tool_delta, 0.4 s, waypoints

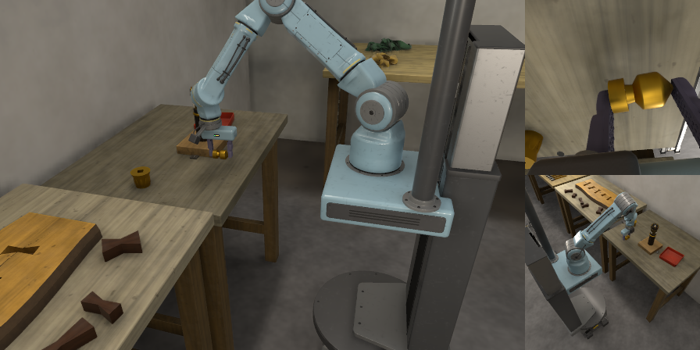R -174 570 1155, 0 100 -1, 98 0 -22, 50. Base. Camera 1419, -1 49 87, 100 3 0

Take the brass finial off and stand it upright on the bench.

R489485541500500501491 B500501500
